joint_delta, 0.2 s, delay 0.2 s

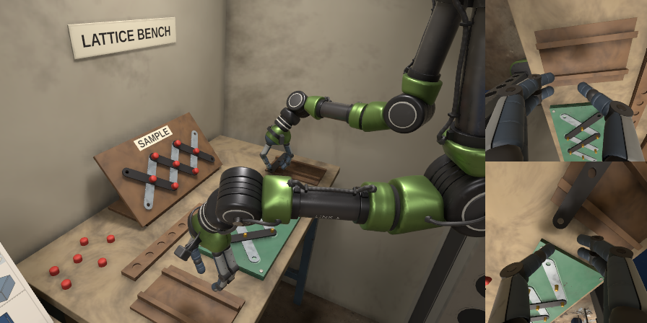R joints 17 -4 88 35 -66 114, 465 -281 53, -3 -2 -100, -77 -64 3, 34, tips 0 -26 146, 12 25 146, -12 25 147. L joints 23 -20 110 26 -58 137, 374 304 95, -1 0 -100, 98 -21 -1, 35, tips 0 26 145, 12 -26 147, -12 -26 146. Torso joints 816. Base. Camera 119 702 613, 39 -79 -47, -88 -46 5

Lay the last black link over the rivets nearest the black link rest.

R573540455382632765501t500500500i500500500m500500500 L500500500500500500499t500500500i500500500m500500500 B500500500
